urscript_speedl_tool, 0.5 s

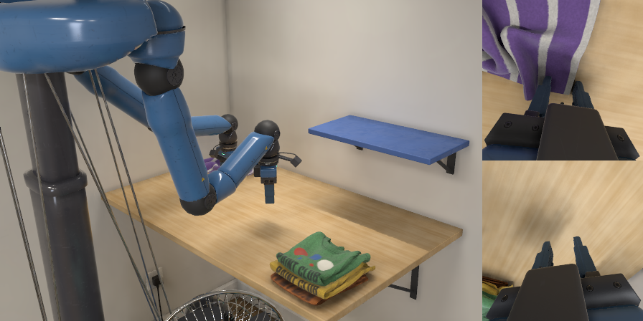R 64 710 1604, 2 99 14, 6 -14 99, 37. L -80 801 1999, -4 100 6, 66 7 -74, 39. Base. Camera 815, -1 34 94, 100 4 0

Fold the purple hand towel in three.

speedl(in_tool([0.000, 0.000, 0.000, 0.00, 0.00, 0.00]), a=5) # right
rq_move(153) # right
speedl(in_tool([0.000, 0.000, 0.004, 0.00, 0.00, 0.00]), a=5) # left
rq_move(177) # left
set_base([0.000, 0.000, 0.000])
